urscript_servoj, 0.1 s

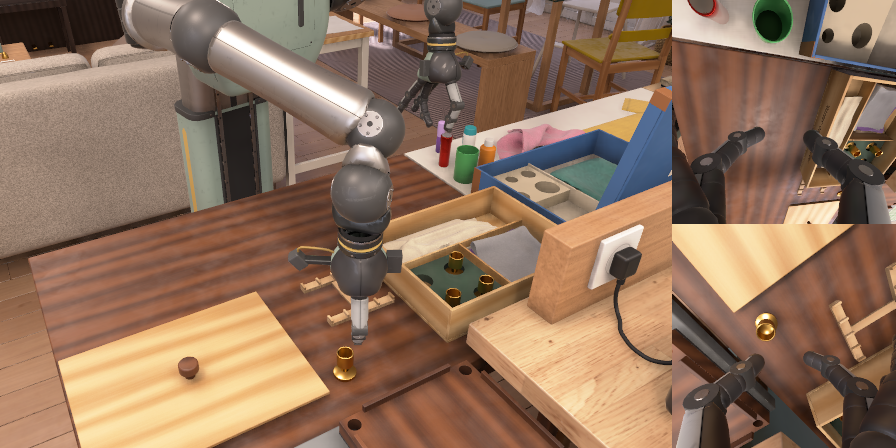R joints 102 16 -132 46 -70 40 -19, 679 -259 898, -8 7 -99, -77 63 11, 40, tips 0 -30 145, 23 102 129, 0 28 147, -23 102 129. L joints 128 60 -118 142 -71 7 -15, 396 229 979, 17 -11 -98, 98 -9 18, 40, tips 0 30 145, 23 -102 129, 0 -28 147, -23 -103 129. Torso joints 698. Base. Camera 1165 -716 1505, -63 54 -55, 65 76 0
servoj([1.7826, 0.2751, -2.3065, 0.8107, -1.2259, 0.7051, -0.3280]) # right
rq_move(174) # right
set_thumb([0.000, -0.030, 0.145]) # right
set_index([0.023, 0.102, 0.129]) # right
set_middle([0.000, 0.028, 0.147]) # right
set_ring([-0.023, 0.102, 0.129]) # right
servoj([2.2424, 1.0505, -2.0545, 2.4861, -1.2449, 0.1300, -0.2571]) # left
rq_move(175) # left
set_thumb([0.000, 0.030, 0.145]) # left
set_index([0.023, -0.102, 0.129]) # left
set_middle([0.000, -0.028, 0.147]) # left
set_ring([-0.023, -0.103, 0.129]) # left
set_torso([0.698])
set_base([0.000, 0.000, 0.0000])

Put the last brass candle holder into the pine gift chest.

servoj([1.7589, 0.2784, -2.3372, 0.7658, -1.2094, 0.7246, -0.3613]) # right
set_index([0.023, 0.102, 0.130]) # right
set_middle([0.000, 0.028, 0.146]) # right
set_ring([-0.023, 0.102, 0.130]) # right
rq_move(173) # left
set_index([0.023, -0.102, 0.130]) # left
set_middle([0.000, -0.028, 0.146]) # left
set_ring([-0.023, -0.104, 0.129]) # left
set_base([0.000, 0.000, 0.0005])
